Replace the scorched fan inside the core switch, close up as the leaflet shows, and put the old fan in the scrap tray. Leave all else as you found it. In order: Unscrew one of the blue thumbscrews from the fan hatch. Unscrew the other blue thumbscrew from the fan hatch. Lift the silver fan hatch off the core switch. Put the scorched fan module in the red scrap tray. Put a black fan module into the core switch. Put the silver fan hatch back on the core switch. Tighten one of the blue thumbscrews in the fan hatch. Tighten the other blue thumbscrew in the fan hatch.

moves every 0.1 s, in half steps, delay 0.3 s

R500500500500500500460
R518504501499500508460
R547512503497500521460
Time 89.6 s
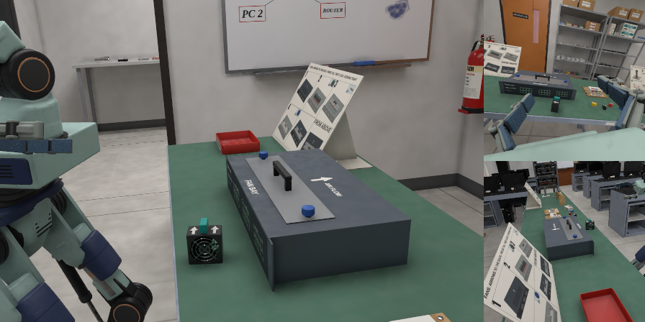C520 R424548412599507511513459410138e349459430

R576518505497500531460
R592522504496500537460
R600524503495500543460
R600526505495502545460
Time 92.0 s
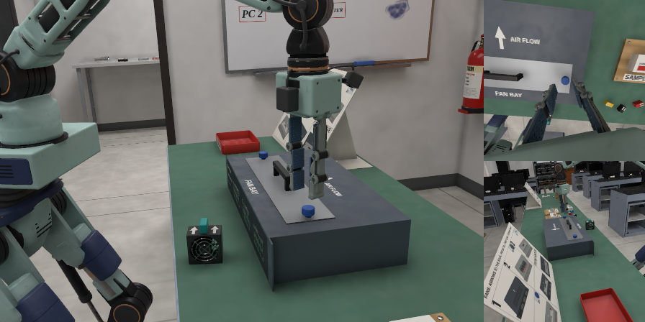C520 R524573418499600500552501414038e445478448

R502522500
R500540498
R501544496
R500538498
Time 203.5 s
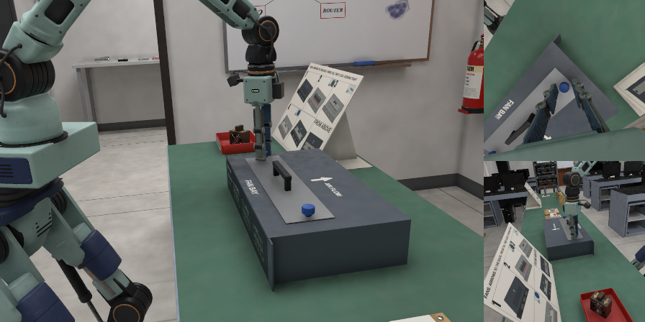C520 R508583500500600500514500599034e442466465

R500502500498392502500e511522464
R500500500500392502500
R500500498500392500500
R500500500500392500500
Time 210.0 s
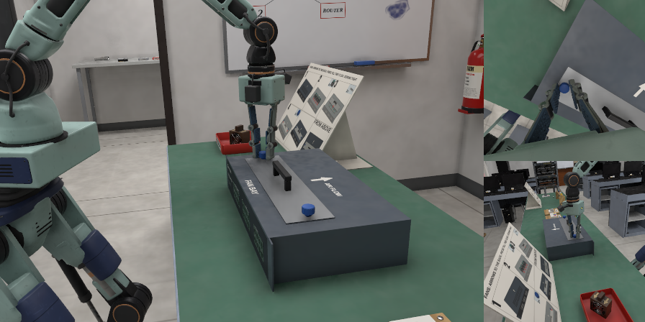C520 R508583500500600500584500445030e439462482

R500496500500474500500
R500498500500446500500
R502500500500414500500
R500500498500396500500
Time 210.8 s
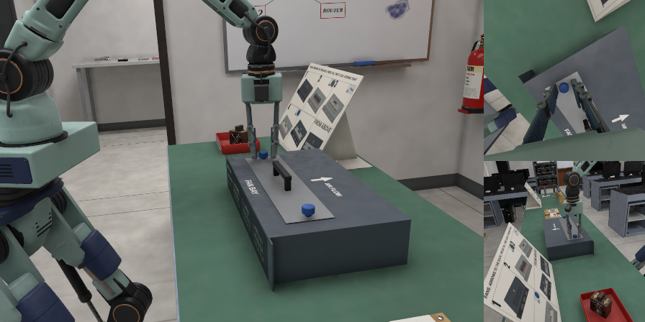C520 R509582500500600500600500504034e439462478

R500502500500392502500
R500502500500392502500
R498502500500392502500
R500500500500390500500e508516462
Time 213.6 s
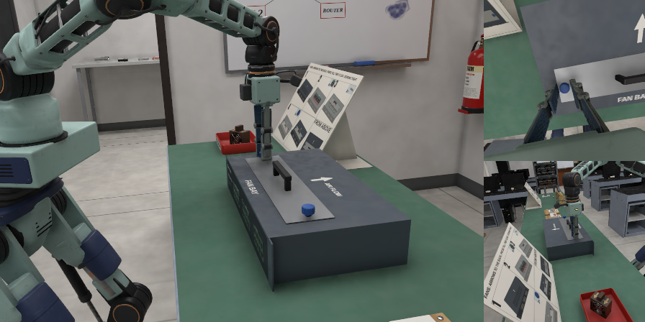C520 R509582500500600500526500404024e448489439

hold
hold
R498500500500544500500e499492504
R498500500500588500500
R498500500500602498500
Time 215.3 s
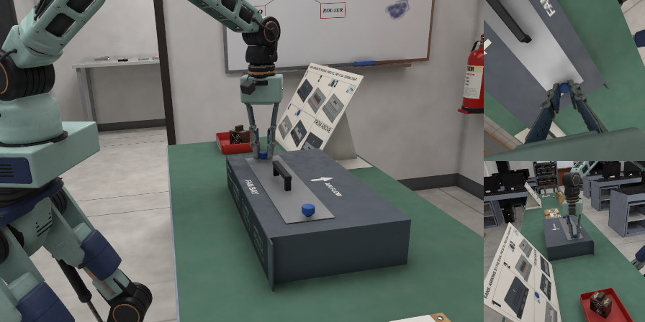C520 R508583500499600500404499527020e445474453

R502498502500604498500
R502496502500602498500
R502496502498604498500e493482531
R502496502498604498500
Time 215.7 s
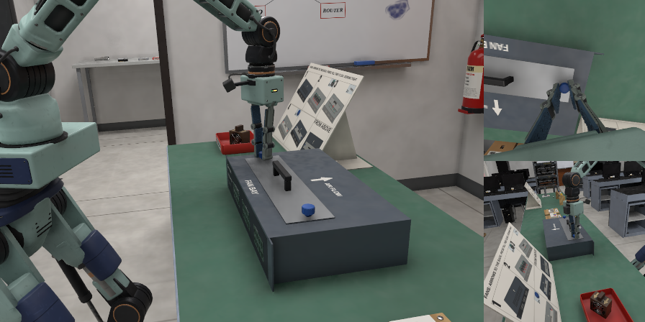C520 R508583500499600501461499592020e443469461

R502496500498604498500
R502496500498604498500
R502496500498604498500
R502496500498604498500e493488531
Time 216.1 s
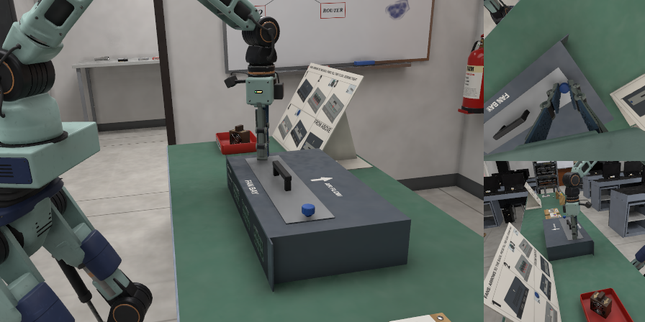C520 R508583500499600501528499596020e442466466

R502496500498606498500
R502496500498604498500
R502496500500602498500
R500496500500578500500
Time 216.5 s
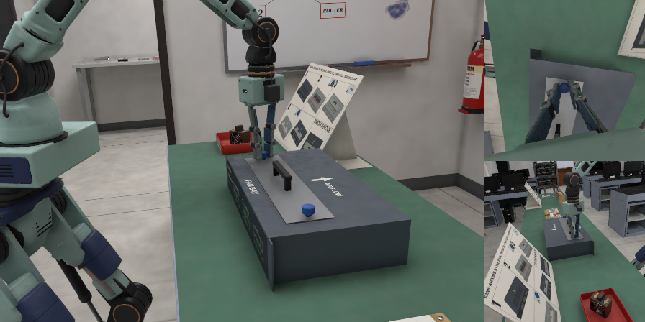C520 R508583500500600501588500547020e440464473

R502494500500550500500
R500500500500500500500
hold
hold
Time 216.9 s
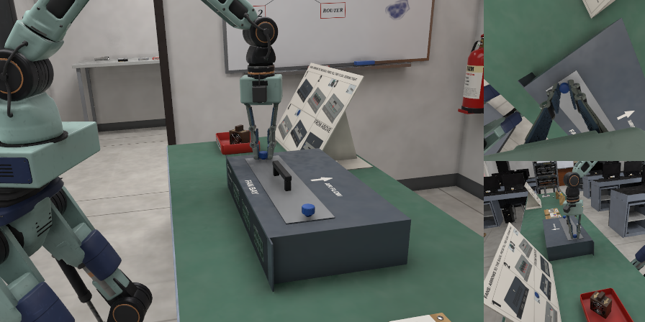C520 R508583500499600500598501480020e440462480

hold
hold
R500500500500498500516
hold
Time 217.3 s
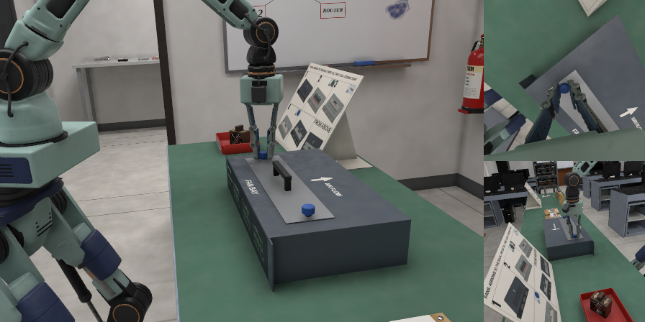C520 R508583500499600500598501479020e440462480

hold
R498500498
hold
R499482496500492500500
R501454492500482500500
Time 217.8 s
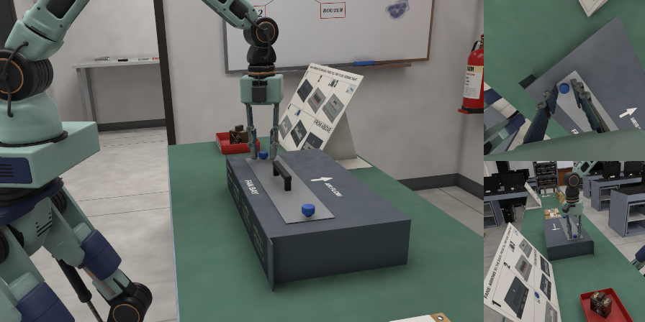C520 R509583500499600500598501480036e440462480

R506448471500464500500
R510462446500444500500
R513476427500434502500
R511482425500432502500
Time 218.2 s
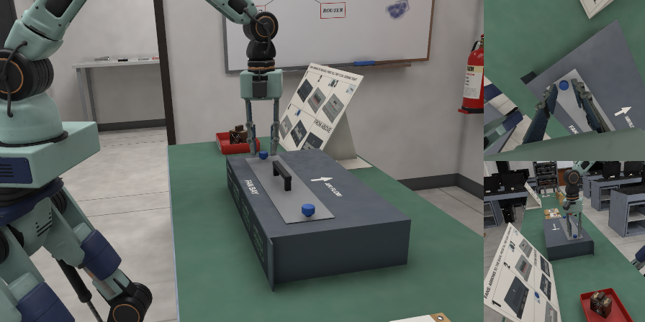C520 R509578499500600500599500486036e438460479

R511488425500430500500
R513490427500430500500e500510445
R513492427500432502500
R511494429500432502500
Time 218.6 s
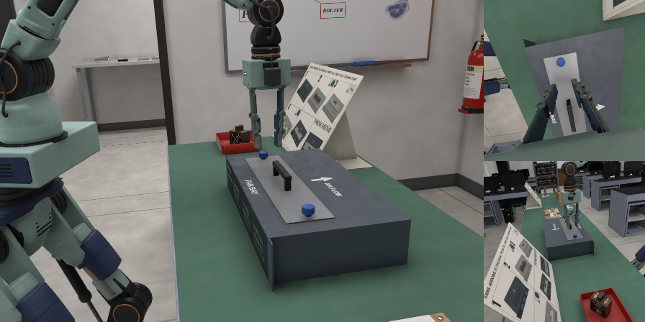C520 R511572485500600500595500533036e435459470

R512496431500430500500
R512498431500430500500
R511500429500432500500
R511502429500432500500
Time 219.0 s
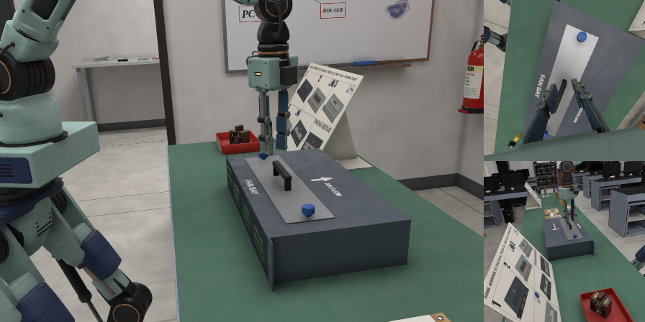C520 R514570469499600501565500576036e435462458

R512502431498430500500
R512504431498430500500e501530451
R512506431500430500500
R511508429500430500500
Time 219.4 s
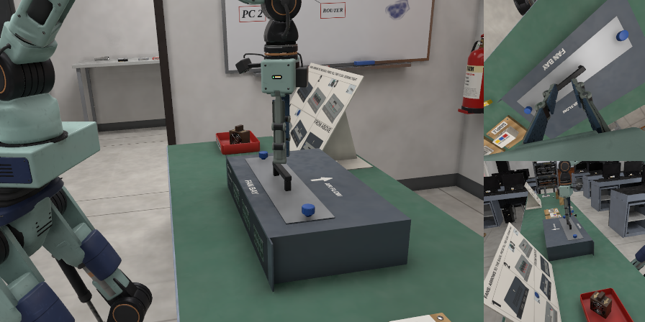C520 R517570454500600501518499598036e435466448

R512510431500432500500
R512512431500430500500
R512514433500432500500
R512514435498436500500
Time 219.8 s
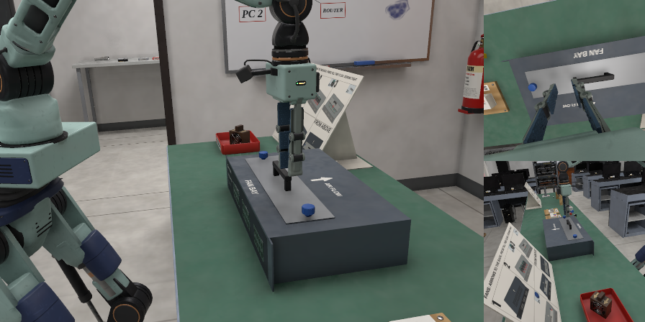C520 R519571438500600500465499594036e436473438

R510512446498446500500
R506510459500460500500
R504506475500476498500
R503502491500490498500
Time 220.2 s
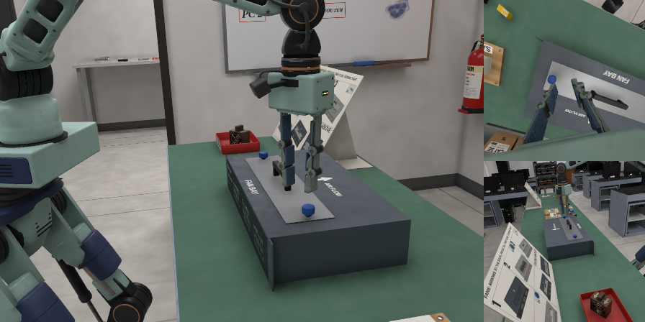C520 R522573424499600500423499564036e437482431

hold
hold
R500502500498500500496
R502516500
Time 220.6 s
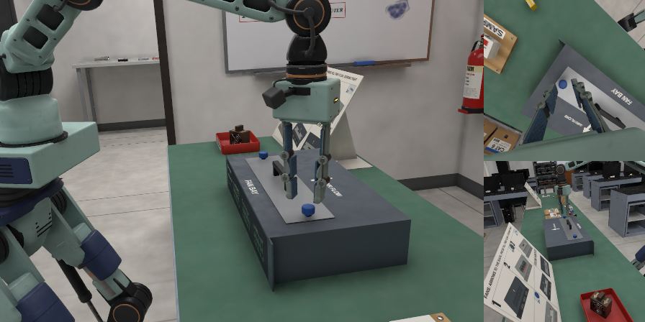C520 R523575418500600501412500547036e438485428

R506528499
R506532499
R504528501
R502516502
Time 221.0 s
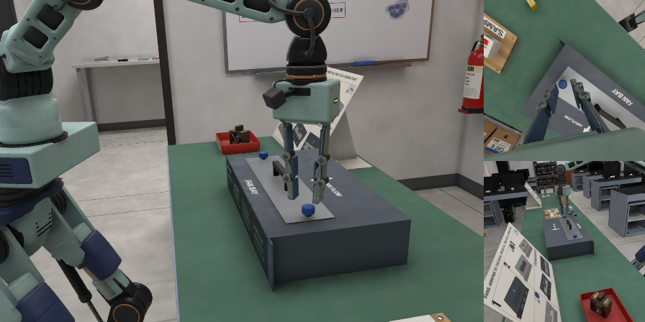C520 R523576418500600500412500547032e438486428

hold
hold
R500500500500500500482
hold
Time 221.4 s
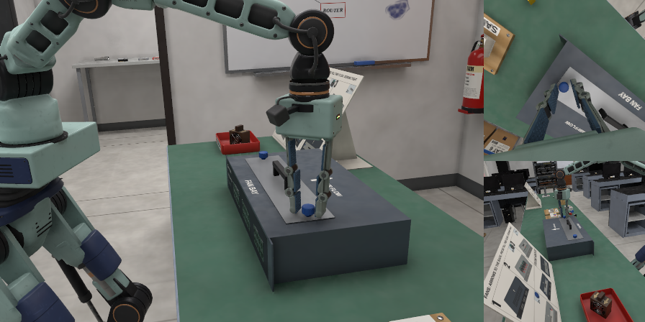C520 R524582418500600500412500547032e440489428

hold
hold
hold
hold
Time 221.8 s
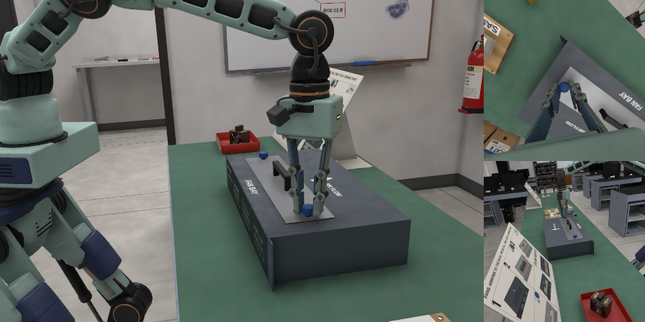C520 R524582417500600500412500547021e440489428

R500500500500500500490
hold
hold
hold
hold
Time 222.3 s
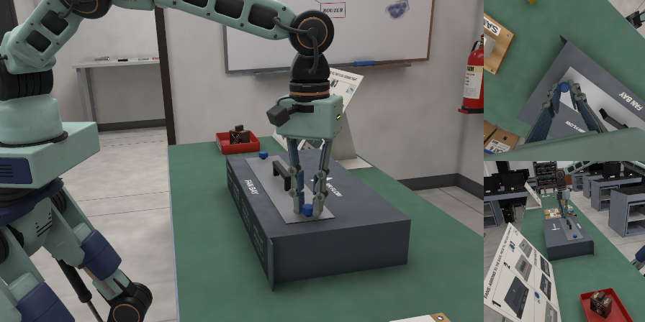C520 R524582417500600500412500547021e440489428

hold
R500502500500508500500
R500502500500544500500e500500500
R500502500500582500500
R500502500500598498500
R500502500500602498500
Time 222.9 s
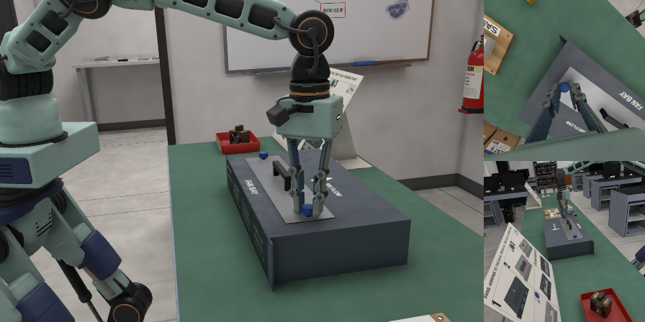C520 R524582417500600500413500549020e440489428

R500502500500602498500
R500502500500604500500
R500502500500604500500
R500500500500602500500e504492516
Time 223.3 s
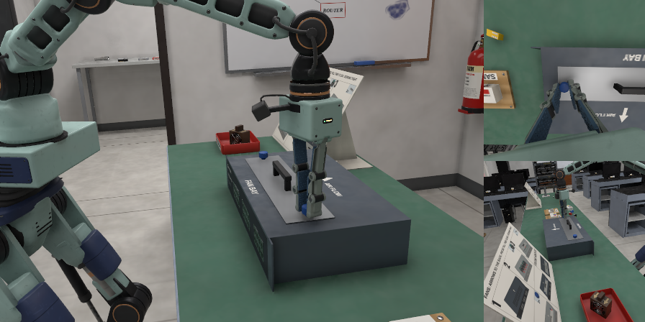C520 R524582417500600500464500593020e441487430

R500500502500602500500
R500500502498602498500
R500500502498602498500
R500500500500602500500
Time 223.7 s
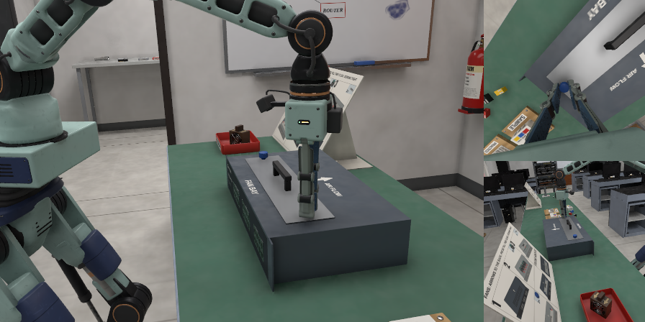C520 R524582417500600501541499591020e443485435

R500500500500602500500
R500500502500602498500e504494516
R500500502500602498500
R500500502500602498500
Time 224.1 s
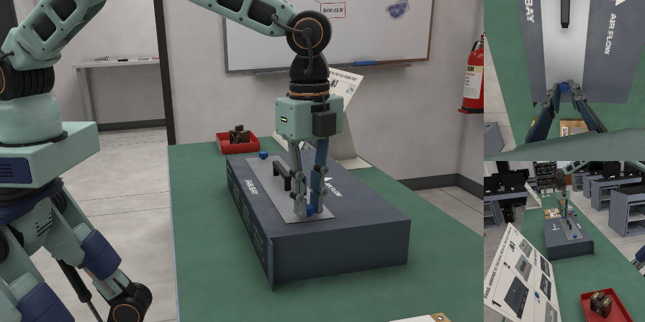C520 R524582417500600500593500536020e444483439

R500500502500602498500
R500498502498602498500
R500498502498602498500
R500498502498594498500
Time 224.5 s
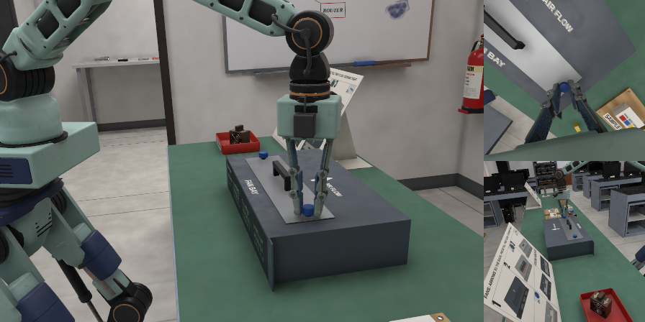C520 R524582417500600500587500450020e447482445

R500498502498558498500
hold
hold
R500498502500500500500
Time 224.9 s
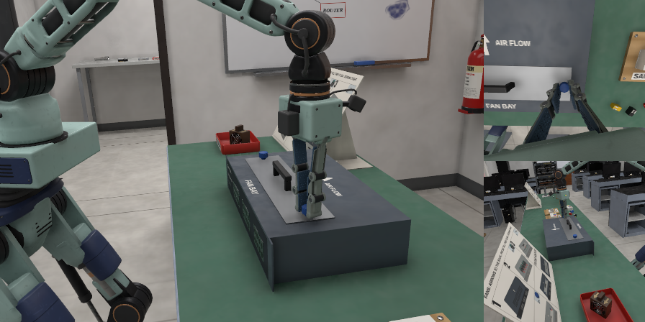C520 R524582417500600500538501408020e448481449

hold
hold
R500498502500498500513
hold
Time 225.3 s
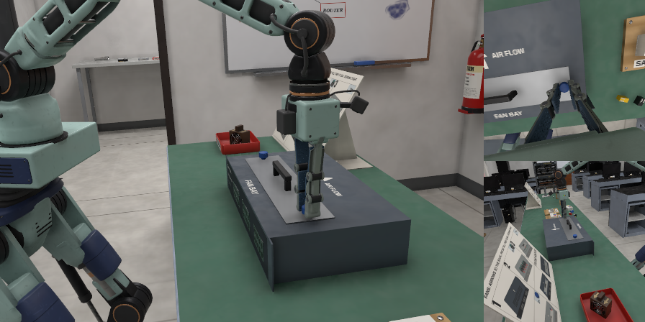C520 R524582417500600500529500404020e449481449

hold
hold
R500502498500498500500
R500500498500486500500
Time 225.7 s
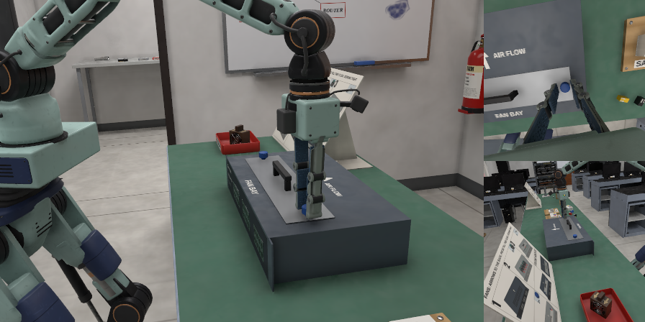C520 R524582418500600500530500405034e449481449

R500500498500466500500e494498485
R500500498500434500500
R500502498500406500500
R500502500500394500500
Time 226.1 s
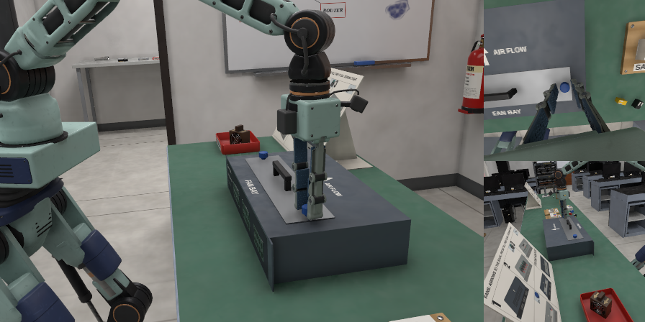C520 R524582418500600500537500407034e448481449

R500500500500394502500
R498500500500394502500
R500500500500392500500
R500500500500392500500e488508472
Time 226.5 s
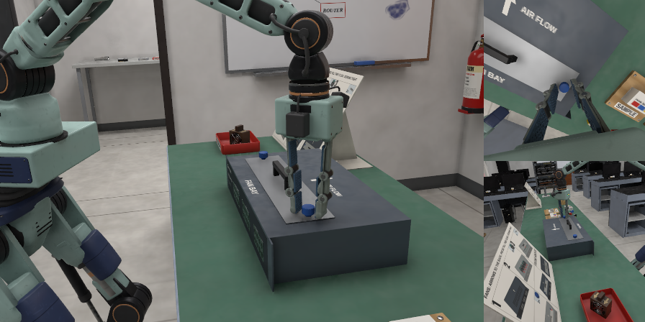C520 R524582417500600500589500454034e446481445

R500500498500394502500
R500500498500394502500
R500500500500392502500
R500502502500392502500
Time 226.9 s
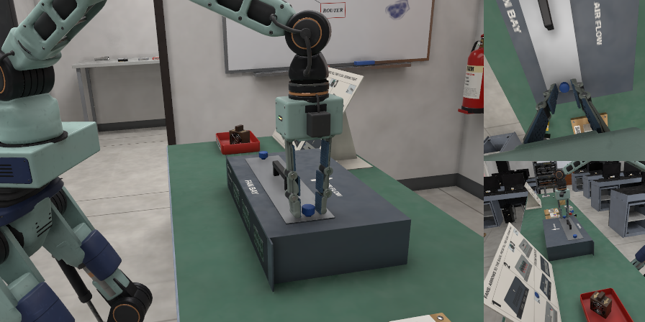C520 R524582417500600500594500533034e444482440

R500502500500392502500
R500500500502394500500
R500500500502392500500e490512473
R500500500500392502500
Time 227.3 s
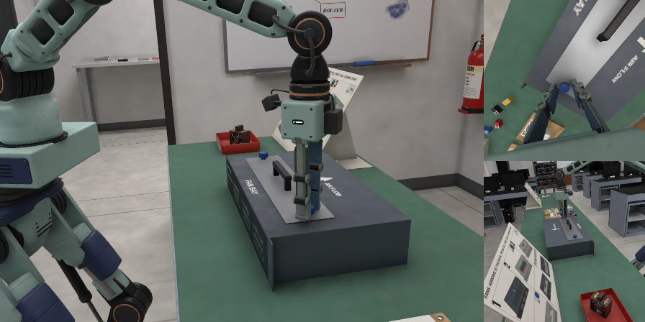C520 R524582417500600500540500591034e443484435

R500500500500392502500
R500500500500394500500
R500502498500392500500e491514479
R500500500500394502500
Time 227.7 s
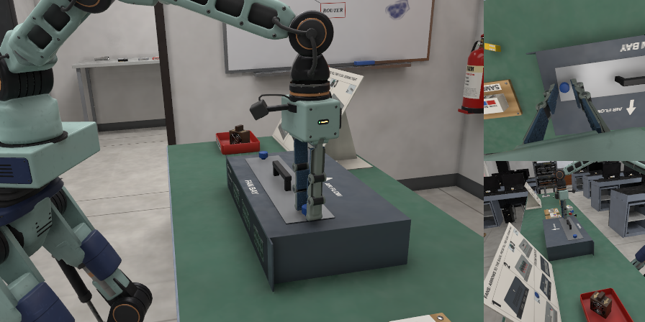C520 R524582417500600500460500592034e441487431

R500500500500394502500
R500500500500394500500
R500500500500394500500e493514481
R500502502500394502500
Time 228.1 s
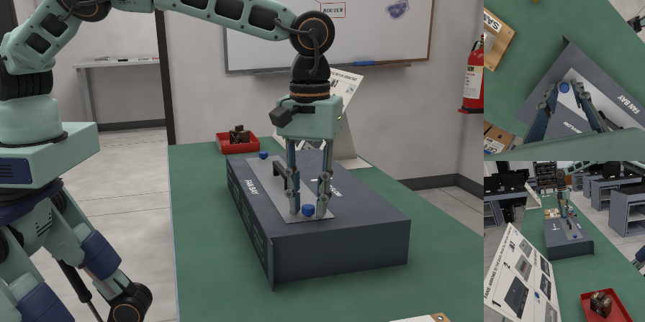C520 R524582417499600500403499523034e440490426

R500502500500394502500
R500500500500392500500
R500500500500398500500
R500500500500438500500e496512488
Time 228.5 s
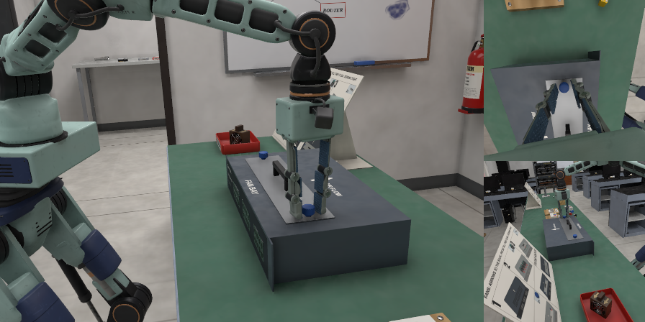C520 R524582417499600500411499454034e439493423

hold
hold
R500502502500500500480
hold
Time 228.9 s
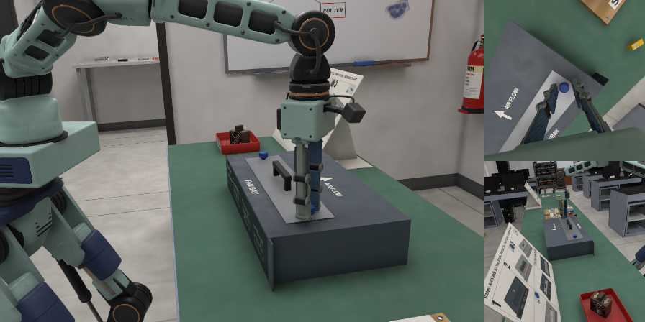C520 R524582417500600499452500413034e437495421

R500500500
hold
hold
hold
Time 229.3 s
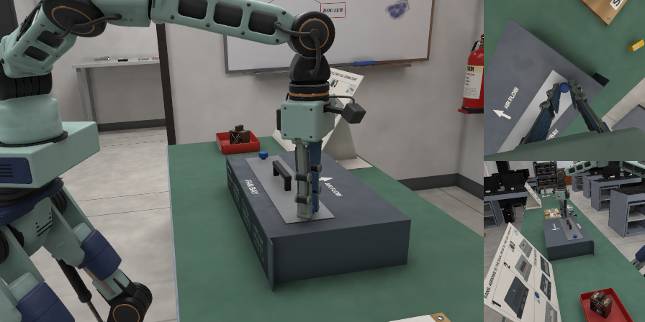C520 R524582417500600499452500412021e437495421

R500498500502508500490
R500498500502544500500
R500498500500584500500
R500498500500600498500
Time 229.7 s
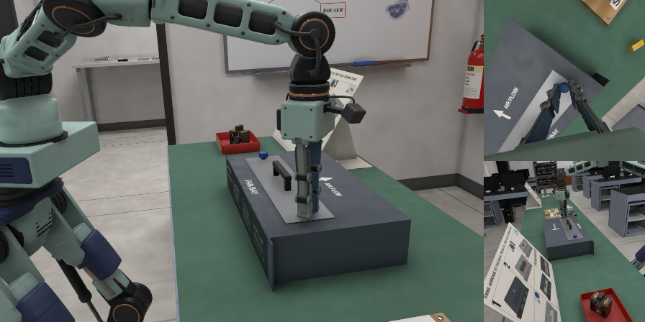C520 R524582417500600500450500414021e438495421

R498498498500604498500
R500498498500604498500e502488510
R500498500500604498500
R500498500500604498500
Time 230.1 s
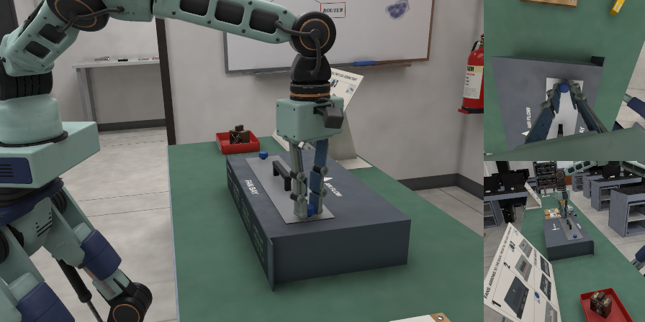C520 R524582417500600500406500467020e439492424

R498498500498604498500
R498498498498602498500
R498498498498602498500e502486512
R498498498498604498500
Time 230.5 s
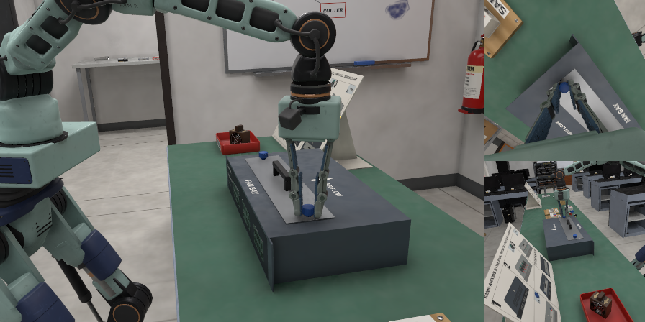C520 R524582417499600501406499535020e440491426

R498498498498604498500
R498496500498604498500
R498496500498602498500
R498496500498604500500
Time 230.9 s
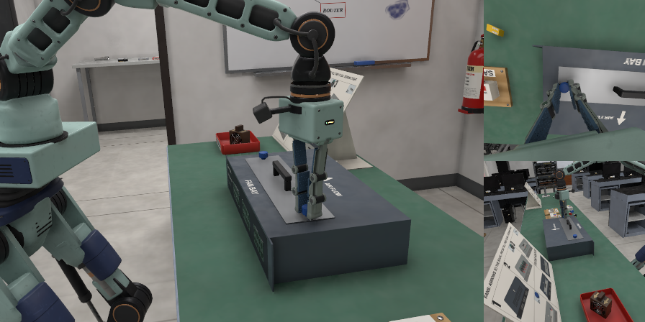C520 R524583417500600501459499591020e441488429

R500496498498604500500e507490517
R498496500498604500500
R498496500498604500500
R498496500498604500500
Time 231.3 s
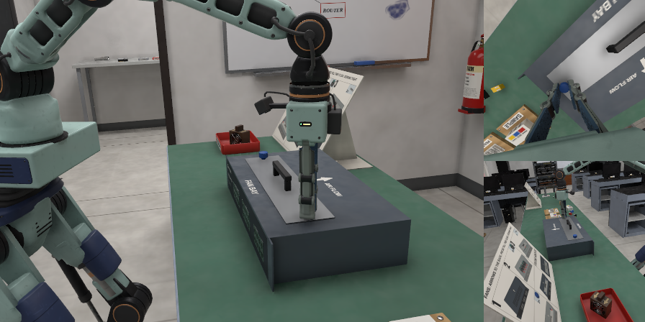C520 R524583417500600501545499589020e442485434

R500496500498604500500
R500496500498604500500
R500496500498602500500e507496519
R500496500498604500500
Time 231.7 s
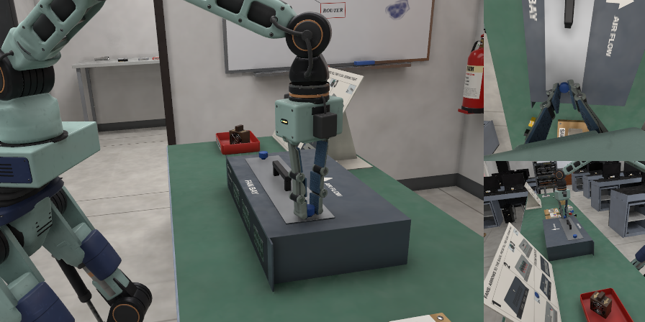C520 R524583417500600501592499540020e444483438

R500494500498604500500
R500494500498602500500
R500494500498602500500
R500494500500602498500
